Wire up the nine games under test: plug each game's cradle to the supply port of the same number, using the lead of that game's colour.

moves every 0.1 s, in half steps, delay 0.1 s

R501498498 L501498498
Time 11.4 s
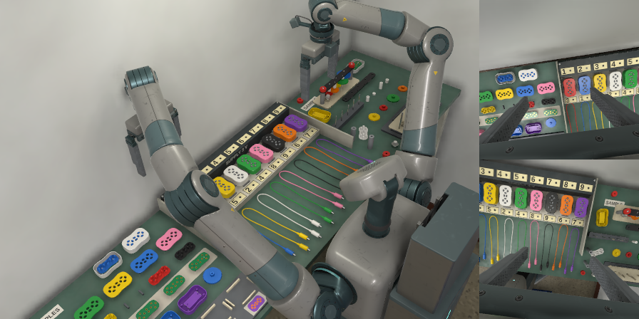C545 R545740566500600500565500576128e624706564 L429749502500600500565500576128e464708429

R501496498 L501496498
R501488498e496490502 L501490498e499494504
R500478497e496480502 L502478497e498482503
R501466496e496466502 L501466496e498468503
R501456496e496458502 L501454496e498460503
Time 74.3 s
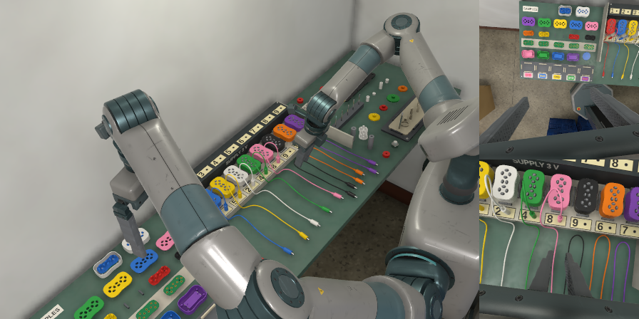C545 R533799543484598513565500576024e609707583 L453689396500600500547500588128e502655334

R571502466470500463500
R572508467470500463500e500508503
R571512469469500464500e500514503
R571518469469500464500e499518504
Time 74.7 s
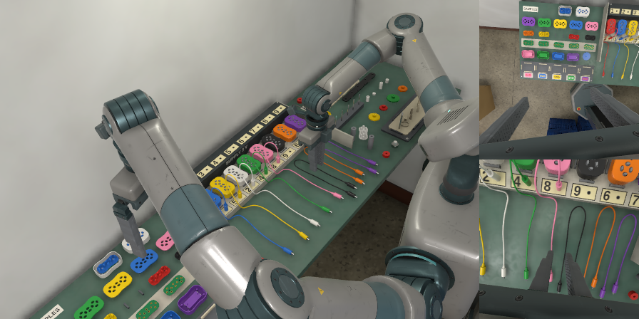C545 R545799537506600495565500576024e611707584 L453689396500600500547500588128e502655334

R568524469469502464500
R559526472469500464500
R546528475471500466500
R528520483481500476500
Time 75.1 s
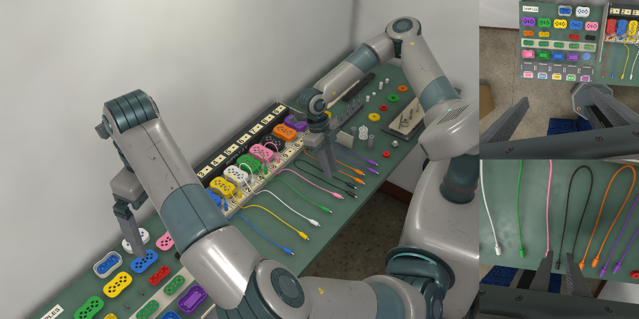C545 R557803532527593476565500576024e610712584 L453689396500600500547500588128e502655334

R514510491
hold
R504498498500500500500
hold
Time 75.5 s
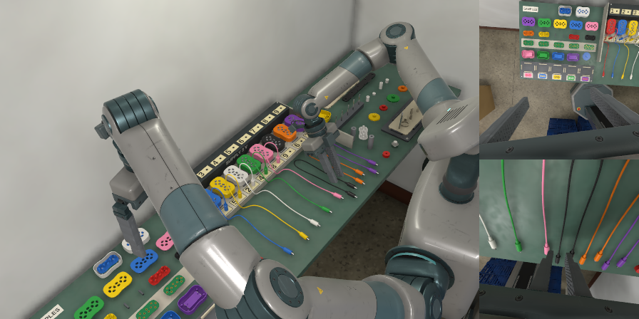C545 R560806530537587469565500576024e608715585 L453689396500600500547500588128e502655334

R504500495498500499500
R522510481491500488500
R542518467480500477500
R552528457473500470500e470540497
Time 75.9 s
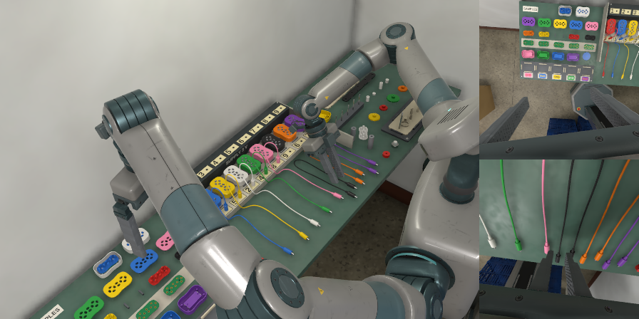C545 R563807528540585466565500576024e606717585 L453689396500600500547500588128e502655334

R550532460471500468500
R538534469480500477500
R524530478
R514522488
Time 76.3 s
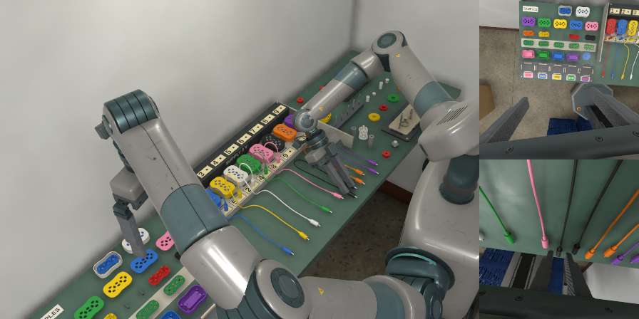C545 R570813522553571454565500576024e602724584 L453689396500600500547500588128e502655334

R506514495
hold
hold
hold
